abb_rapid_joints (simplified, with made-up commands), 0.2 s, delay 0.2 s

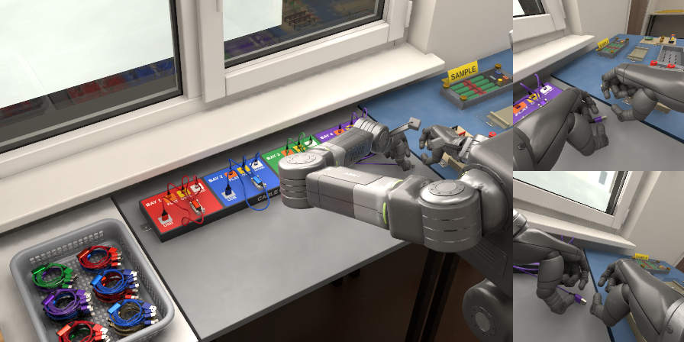R joints 6 22 -30 126 -23 -72 72, 456 -160 43, 45 17 -88, 82 -47 32, 5, tips 17 33 107, 18 62 108, 7 43 74, -10 40 66, -22 40 59. L joints 74 18 -95 85 77 -30 38, 456 -120 31, -34 -41 -85, -78 63 0, 11, tips 18 -29 107, 18 -66 108, 6 -43 74, -10 -40 67, -22 -39 59. Torso joints 243. Base. Camera -462 888 1160, 64 -38 -67, -51 -86 0
T_ROB_R: MoveAbsJ [5.7,22.0,-30.2,125.7,-23.2,-72.3,72.2], v10, fine, tool0;
T_ROB_R: g_MoveTo 4.9;
T_ROB_R: Set_thumb [17.1,32.7,106.5];
T_ROB_R: Set_index [17.8,61.8,108.2];
T_ROB_R: Set_middle [6.7,43.4,74.3];
T_ROB_R: Set_ring [-9.7,40.4,65.9];
T_ROB_R: Set_little [-21.7,39.6,59.2];
T_ROB_L: MoveAbsJ [73.7,18.0,-95.3,84.9,76.8,-29.7,37.9], v10, fine, tool0;
T_ROB_L: g_MoveTo 10.8;
T_ROB_L: Set_thumb [17.8,-28.7,106.8];
T_ROB_L: Set_index [17.9,-65.6,107.8];
T_ROB_L: Set_middle [6.1,-43.5,74.0];
T_ROB_L: Set_ring [-10.3,-40.1,66.5];
T_ROB_L: Set_little [-21.6,-39.3,59.3];
Set_torso [243.1];
Set_base [0.0,0.0,0.0];

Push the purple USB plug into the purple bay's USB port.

T_ROB_R: MoveAbsJ [6.7,15.1,-33.2,119.1,-30.0,-74.9,74.3], v150, fine, tool0;
T_ROB_R: g_MoveTo 0.6;
T_ROB_R: Set_thumb [18.1,37.7,106.5];
T_ROB_R: Set_index [19.6,52.4,108.4];
T_ROB_R: Set_middle [6.7,43.5,74.5];
T_ROB_R: Set_little [-21.5,39.6,59.3];
T_ROB_L: MoveAbsJ [74.3,18.5,-94.4,83.6,80.6,-30.4,33.8], v60, fine, tool0;
T_ROB_L: g_MoveTo 11.0;
T_ROB_L: Set_thumb [17.8,-28.5,106.8];
T_ROB_L: Set_middle [6.1,-43.3,73.9];
T_ROB_L: Set_ring [-10.4,-40.3,67.1];
T_ROB_L: Set_little [-20.9,-39.2,60.2];
Set_base [0.1,0.1,0.0];
